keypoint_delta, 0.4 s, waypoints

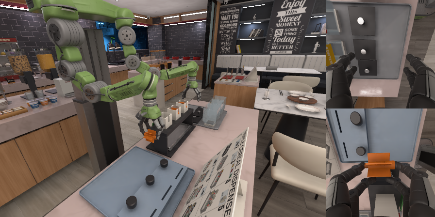R -65 387 608, 1 100 -1, -85 1 52, 60, tips 18 -41 147, 18 35 146, -18 19 144, -18 -18 144. L 224 410 1170, 0 100 0, -85 0 53, 118, tips 18 66 147, 18 -67 147, -18 -67 147, -18 67 147. Base. Camera 559, -1 39 92, 100 3 0

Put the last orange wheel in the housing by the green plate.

R533432561485502509508500495t500502500i500496500m500511502r500489502 L500500500501501500501501500t500501500i500500500r500500500 B500500500
